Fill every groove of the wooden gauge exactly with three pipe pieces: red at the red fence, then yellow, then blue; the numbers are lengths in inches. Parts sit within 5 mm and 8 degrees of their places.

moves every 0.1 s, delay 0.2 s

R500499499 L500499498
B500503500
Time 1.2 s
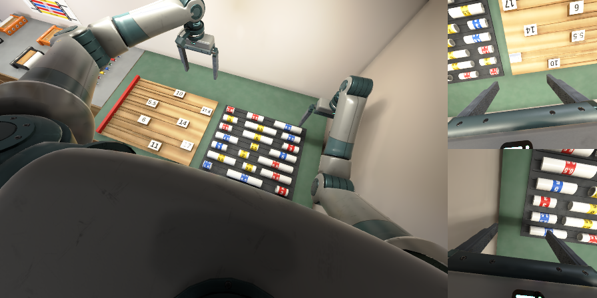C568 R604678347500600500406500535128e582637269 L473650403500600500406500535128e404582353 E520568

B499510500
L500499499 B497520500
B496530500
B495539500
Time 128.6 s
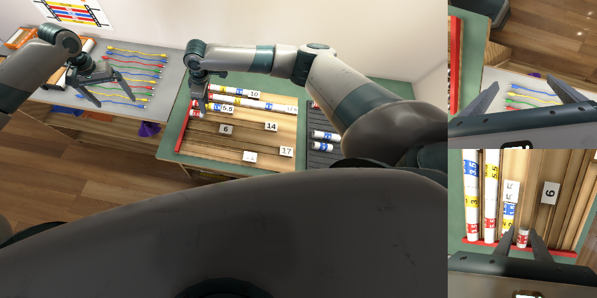C568 R483663367500600501481501402042e569590349 L387650363500600500402500479128e356582284 E488568

R572499495
R572500495
R572499495
R572499496e561486477
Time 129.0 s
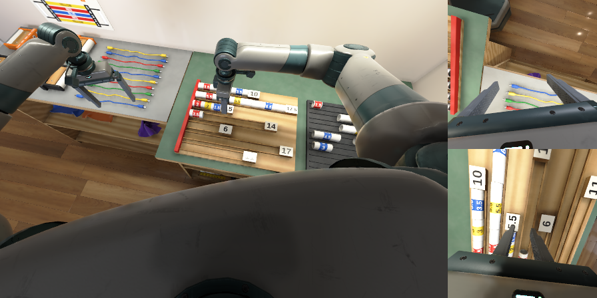C568 R506663366500600500481500402042e591588344 L387650363500600500402500479128e356582284 E488568

R572499496e559484475
R572500495e557483472
R572500495
R571499495
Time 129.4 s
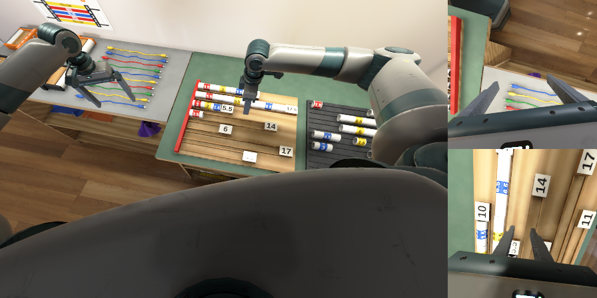C568 R530663365500600500481500402042e612584336 L387650363500600500402500479128e355582284 E488568

R571499495
R571498495
R572499495
R572499495
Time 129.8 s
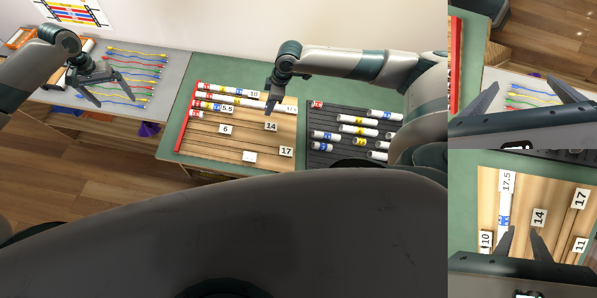C568 R553663364500600500481500402042e629578324 L387650363500600500402500479128e355582284 E488568

R571499496
R571499496
R571499495
R571499495
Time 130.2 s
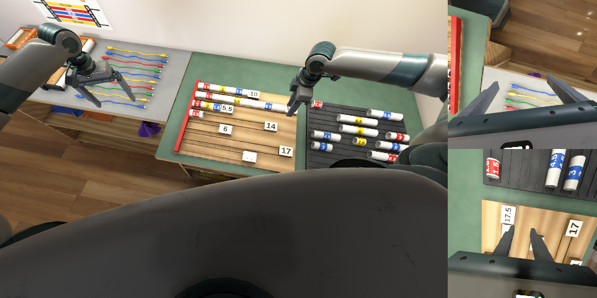C568 R577663362500600500481500402042e643570310 L387650363500600500402500479128e355582284 E488568

R571499495
R571499495
R571498496
R571498495
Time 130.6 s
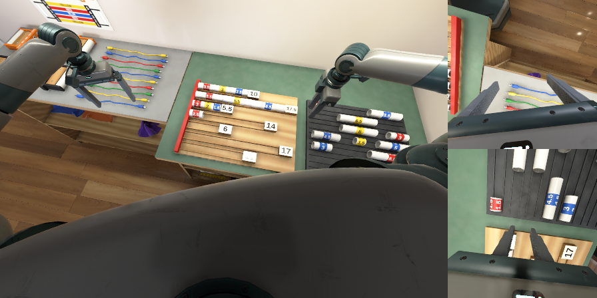C568 R600663361500600500481500402042e651563298 L387650363500600500402500479128e355582284 E488568

R571498496
R570499496
R570500495
R569503495
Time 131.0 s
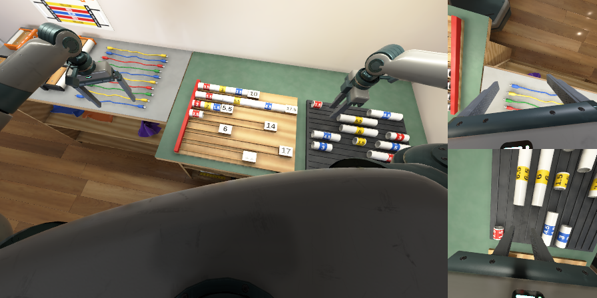C568 R624663360500600499481499402042e656557290 L387650363500600500402500479128e355582284 E488568

R566506495
R555508496
R541509497
R523506498
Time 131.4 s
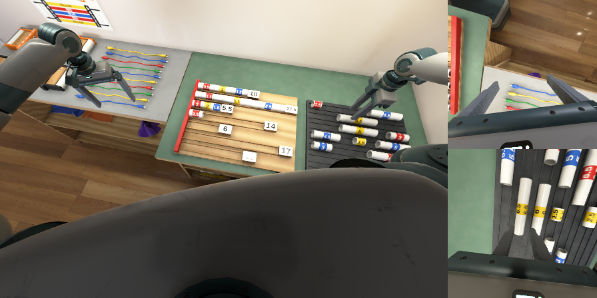C568 R647665359500600500481500402042e657555286 L387650364500600500402500479128e355582284 E488568

hold
hold
hold
hold
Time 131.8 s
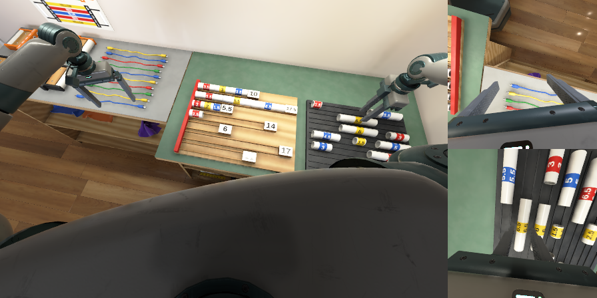C568 R655667359500600500481500402042e657555286 L387650363500600500402500479128e355582284 E488568

hold
hold
R498499499
hold
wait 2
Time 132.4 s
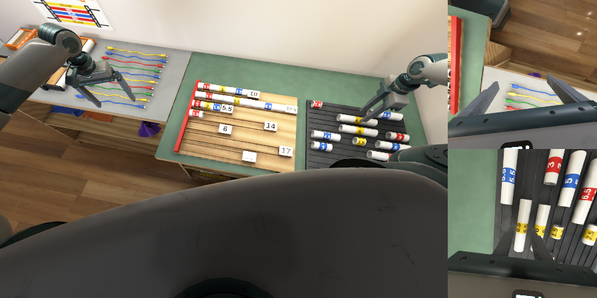C568 R654667359500600500481500402042e657555286 L387650363500600500402500479128e355582284 E488568

R499507499
R499516499
R499524499
R499525499
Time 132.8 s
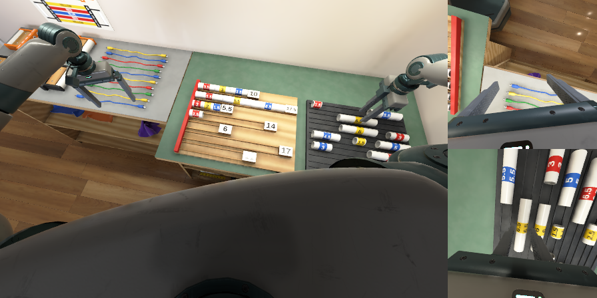C568 R654669359500600500481500402042e657556286 L387650364500600500402500479128e355582284 E488568

R500520499e495509511
R499515499
R500507499
hold
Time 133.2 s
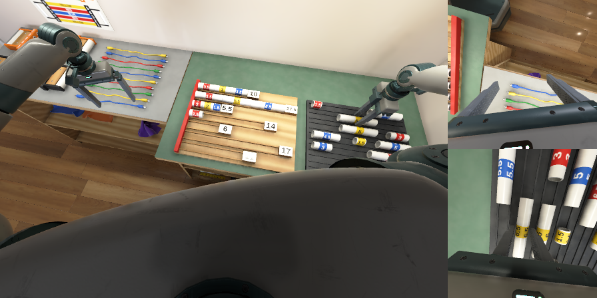C568 R654677359500600500481500402042e655559289 L387650363500600500402500479128e355582284 E488568

hold
R499499499500500500480
hold
hold
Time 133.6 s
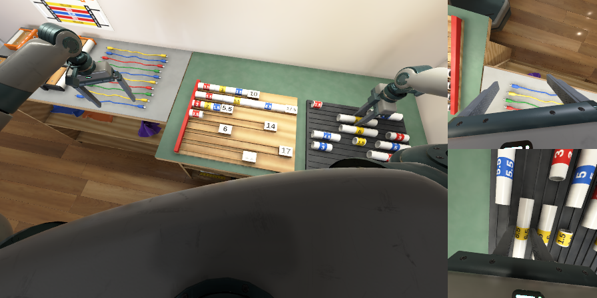C568 R654678359500600500481500402033e655560290 L387650363500600500402500479128e355582284 E488568

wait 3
R499487499
R497475499
R486462499
R471457499
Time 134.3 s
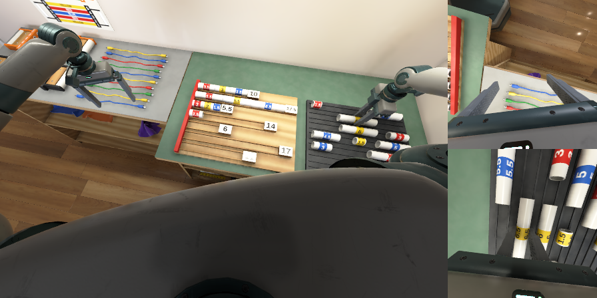C568 R654676359500600500481500402032e656558289 L387650363500600500402500479128e355582284 E488568

R453465500
R441477500
R434489501
R431495501
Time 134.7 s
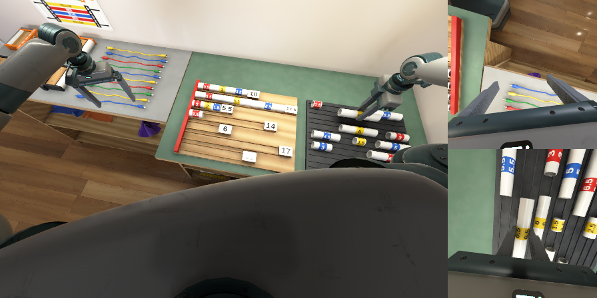C568 R644664359500600500481500402032e657554286 L387650364500600500402500479128e355582284 E488568

R430498500
R430498500
R430498500
R430498500e484518530
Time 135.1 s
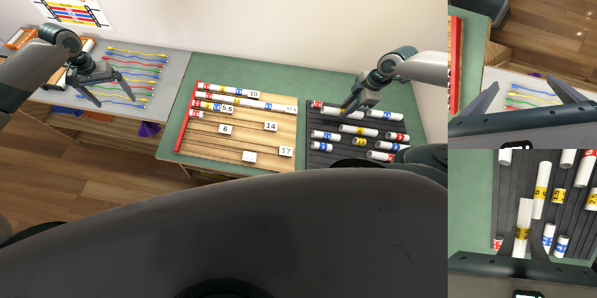C568 R622663359500600500481500402032e655558291 L387650363500600500402500479128e355582284 E488568

R429499500e481518534
R429499500
R430499500
R430498500
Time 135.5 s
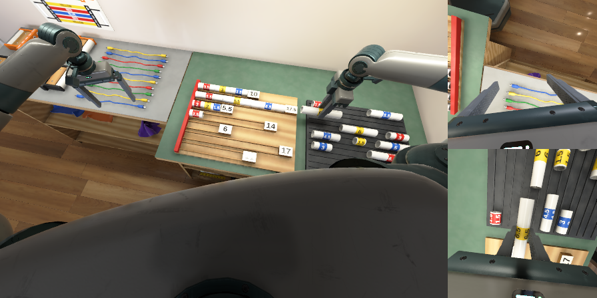C568 R599663360500600500481500402032e649564302 L387650363500600500402500479128e355582284 E488568

R431498500
R430499500
R430499500
R430499500
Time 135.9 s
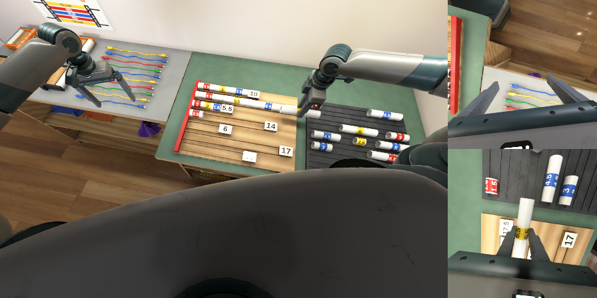C568 R576663360500600500481500402032e640572313 L387650363500600500402500479128e355582284 E488568

R430499500
R430499500e452520539
R430498500e448518538
R431498501e446517536
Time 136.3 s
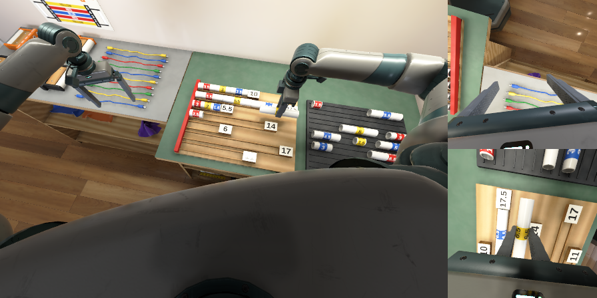C568 R553663360500600499481500402032e626580326 L387650363500600500402500479128e355582284 E488568

R431499500e443517533
R431499500
R430499500501500501500
R431500500
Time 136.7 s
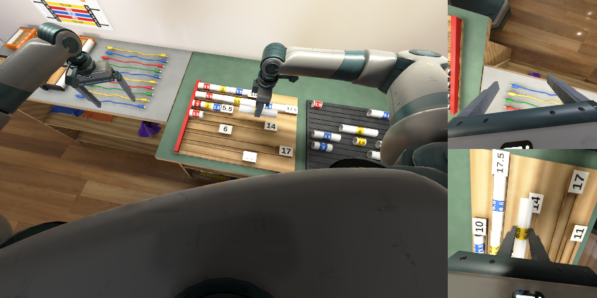C568 R530663361500600499481499402032e608585337 L387650363500600500402500479128e355582284 E488568

R432503500
R436506500
R447508500
R462509499
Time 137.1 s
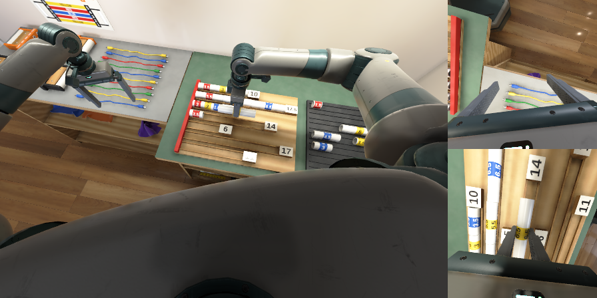C568 R507664361500600500481500402032e588590344 L387650363500600500402500479128e356582284 E488568

R479506499
R491503499
hold
hold
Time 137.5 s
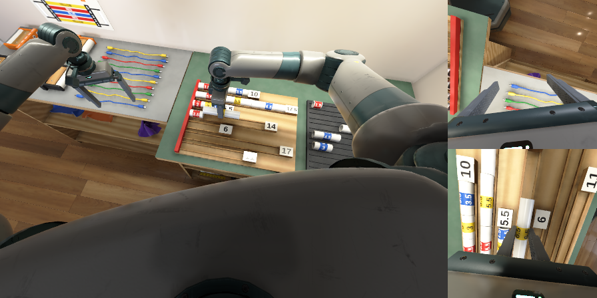C568 R495667361500600500481500402032e579593346 L387650363500600500402500479128e356582284 E488568

hold
hold
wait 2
R502499499
hold
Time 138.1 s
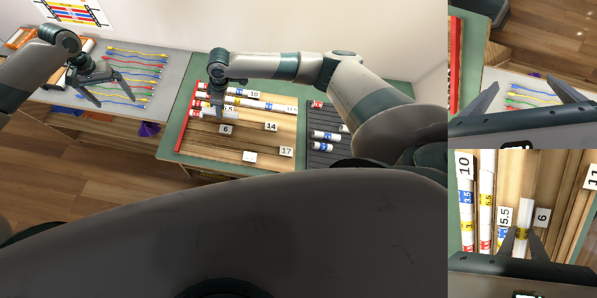C568 R494667361500600500481500402032e578593346 L387650363500600500402500479128e356582284 E488568

hold
hold
R502508500500501499500
R502516501
R502523500
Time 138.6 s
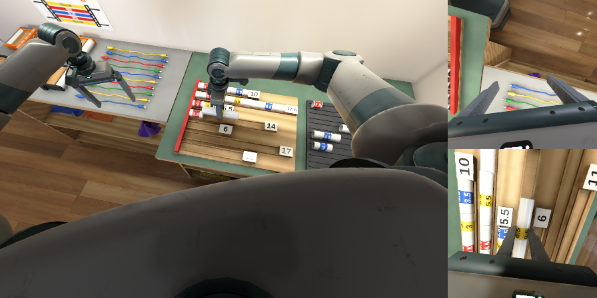C568 R495667362500600500481500402032e578593346 L387650363500600500402500479128e356582284 E488568

R501523500
R500519500e496506498
R499515500
R499510500
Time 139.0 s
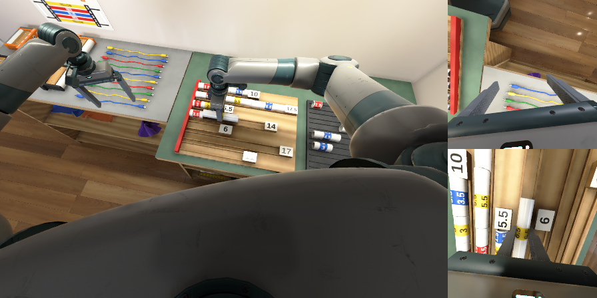C568 R495675362501600500480500402032e577597344 L387650363500600500402500479128e356582284 E488568

R499506499500500501510
hold
hold
R501500500500500500500
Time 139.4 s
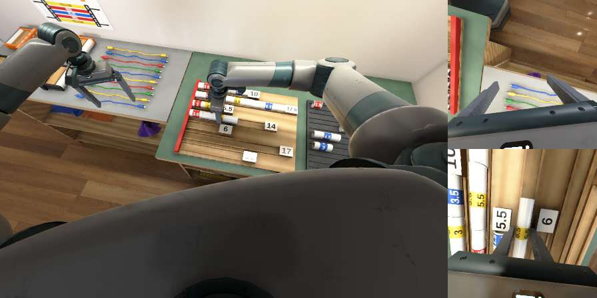C568 R494678362500600500480500402042e576597344 L387650363500600500402500479128e356582284 E488568

hold
hold
R501499499
hold
hold
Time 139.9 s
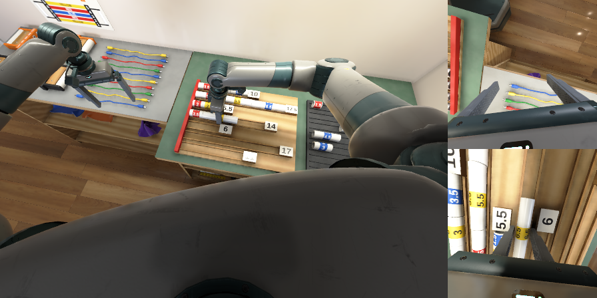C568 R494678362500600500480500402042e576597344 L387650363500600500402500479128e356582284 E488568

R501486499
R503473499
R516460497
R533458493
R551466490500499500500
R563479487500498500500
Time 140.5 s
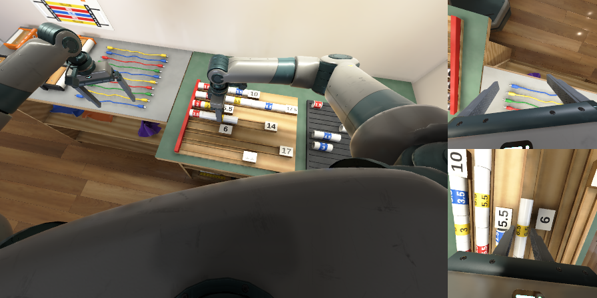C568 R497670362500600500480500402042e582593345 L387650363500600500402500479128e356582284 E488568

R570491485
R572497485
R572499485
R572499485e562482468
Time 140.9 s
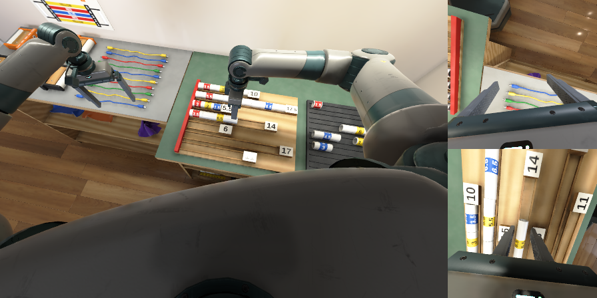C568 R516663358500600501482501402042e603588339 L387650363500600500402500479128e355582284 E488568

R572499485e561478465
R573499484
R573499484
R573499485
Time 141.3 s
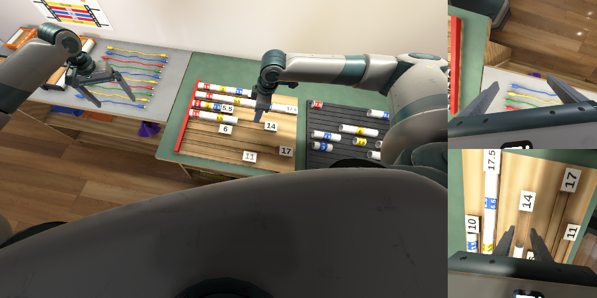C568 R540663353500600501482501402042e624582327 L387650363500600500402500479128e355582284 E488568

R572499485
R572499485
R571499485
R572499485
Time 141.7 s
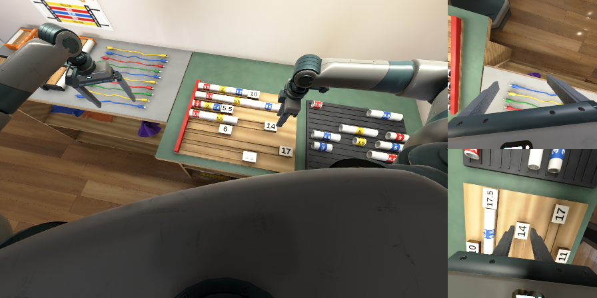C568 R564663349500600500482500402042e641573312 L387650363500600500402500479128e355582284 E488568

R572499485
R572499485
R571498485
R571498485
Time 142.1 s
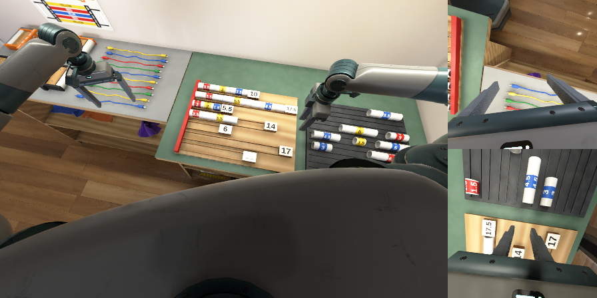C568 R588663344500600500482500402042e653562295 L387650363500600500402500479128e355582284 E488568

R572498485
R572499485
R572499485
R572499485
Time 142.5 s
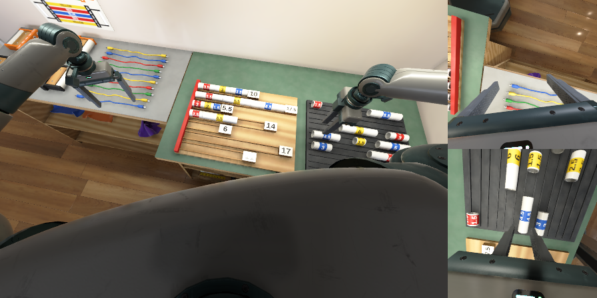C568 R612663340500600500482500402042e659551281 L387650364500600500402500479128e355582284 E488568

R571498485e507480471
R571498485
R571498485
R572499485
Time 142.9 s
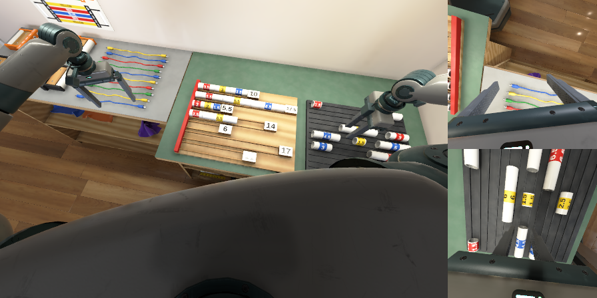C568 R635663335500600500482500402042e661543271 L387650364500600500402500479128e355582284 E488568

R572499484
R571500485
R570502485
R567505486
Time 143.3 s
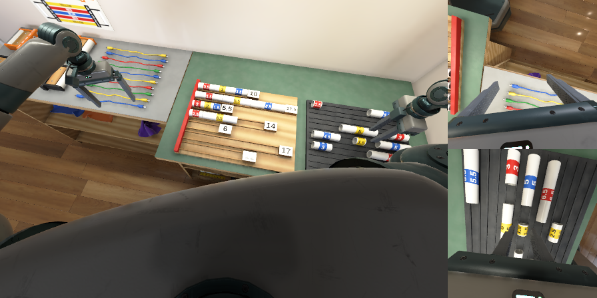C568 R659663331499600500482500402042e662539266 L387649364500600500402500479128e355582284 E488568

R556508489
R542509491
R524507494
hold
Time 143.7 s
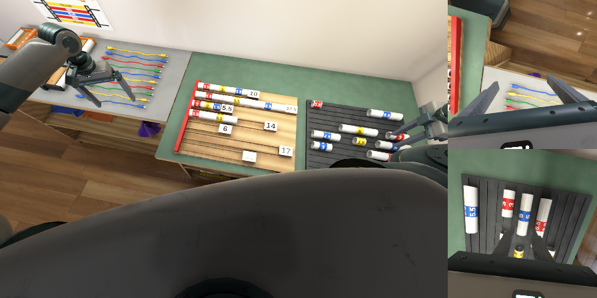C568 R680665327499600500482500402042e662540267 L387649364500600500402500479128e355582284 E488568

hold
hold
hold
hold
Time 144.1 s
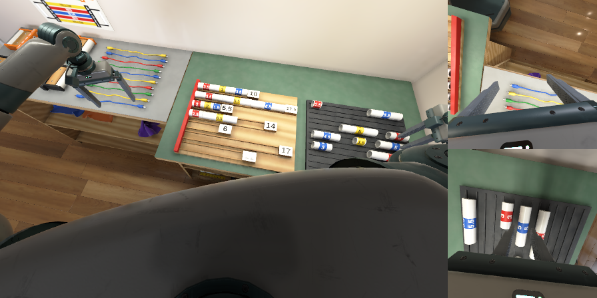C568 R685666325500600500482500402042e662541267 L386650364500600500402500479128e355582284 E488568

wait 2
R498498499
hold
R498498499
hold
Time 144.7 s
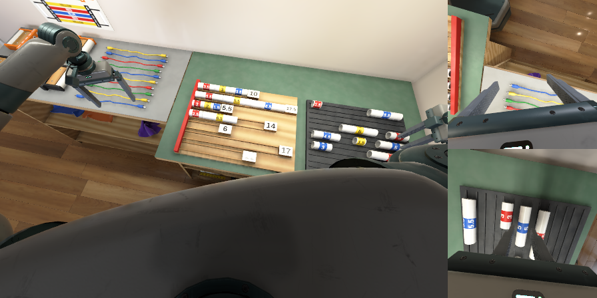C568 R685666326500600500482500402042e662541267 L386650364500600500402500479128e355582284 E488568

hold
R499499499
hold
R499504498
R499514497
R499523497
R499527498
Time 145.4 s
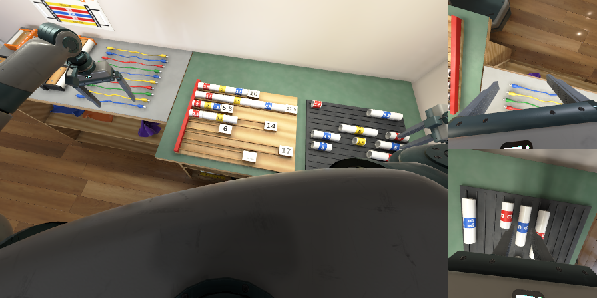C568 R684667325500600500482500402042e662541268 L387650364500600500402500479128e355582284 E488568

R500523499
R500518499
R500510499
R499505499
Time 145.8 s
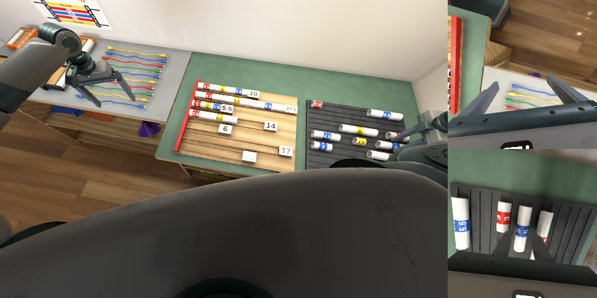C568 R684676325500600500482500402042e661546272 L386650364500600500402500479128e355582284 E488568

hold
hold
R500499499500500500480
hold
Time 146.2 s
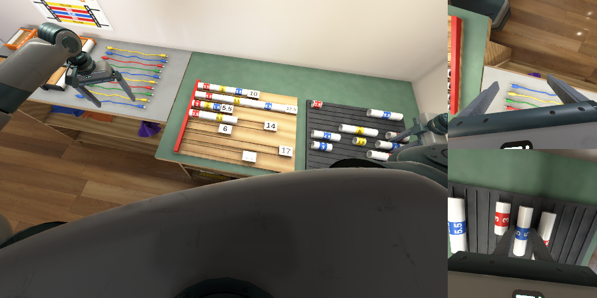C568 R684678325500600500482500402042e661547273 L386649364500600500402500479128e355582284 E488568

hold
R499498499
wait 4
R499486499
R497474499
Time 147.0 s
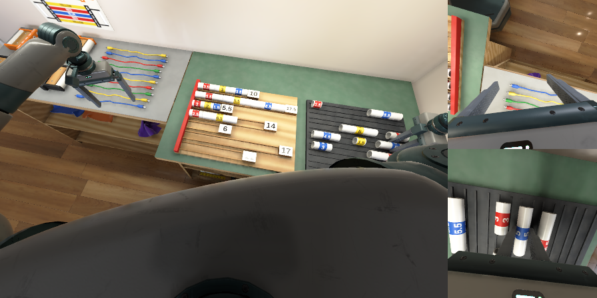C568 R684678325500600500482500402032e661547273 L386650364500600500402500479128e355582284 E488568

R484461502
R467457505500501500500
R449465509e502486483
R438478511e501495492
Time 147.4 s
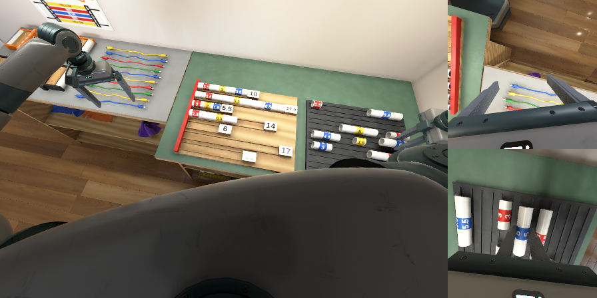C568 R680668326500600500482500402032e661541267 L386649364500600500402500479128e355582284 E488568

R431490513500501500500e500503501
R429497513e499506510
R428499513
R428499513
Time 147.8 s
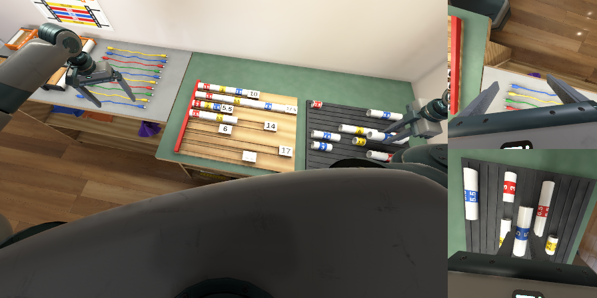C568 R659663330501600500481500402032e662539266 L387650364500600500402500479128e355582285 E488568

R428498513
R427498513500500501500
R428499513
R427499513
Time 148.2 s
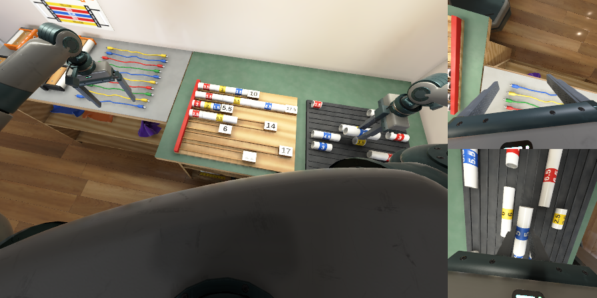C568 R636663335501600500480500402032e661544272 L387650364500600500402500479128e355582284 E488568

R427499513
R428499513
R428499513
R428499513
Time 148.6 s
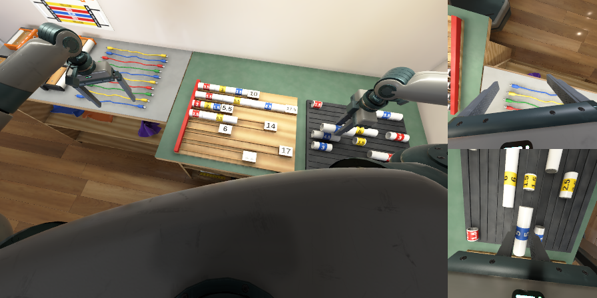C568 R612663339500600500481500402032e658553283 L387650364500600500402500479128e355582284 E488568

R427498513e476534548
R428498513e471533551
R428499513
R428499513
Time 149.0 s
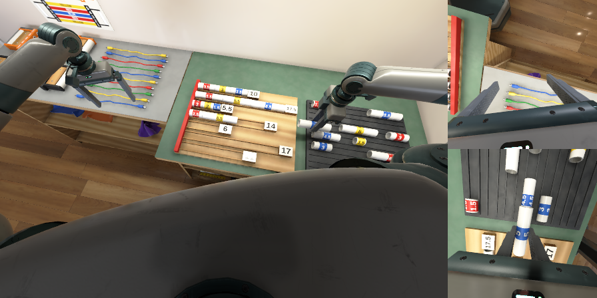C568 R588663344500600500480500402032e651563297 L387650363500600500402500479128e355582284 E488568

R428499513
R428499513
R428499513
R428500513
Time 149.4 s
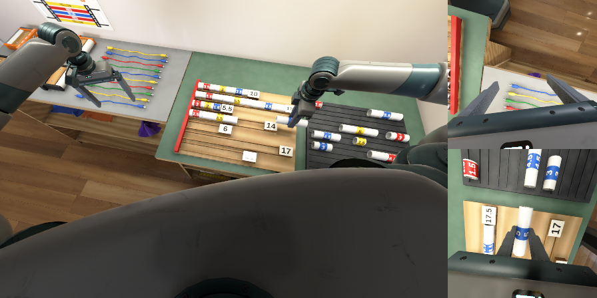C568 R565663349500600500480500402032e639574314 L387650363500600500402500479128e355582284 E488568

R429503513e443525545
R433506512e443522540
R444509509
R459510506
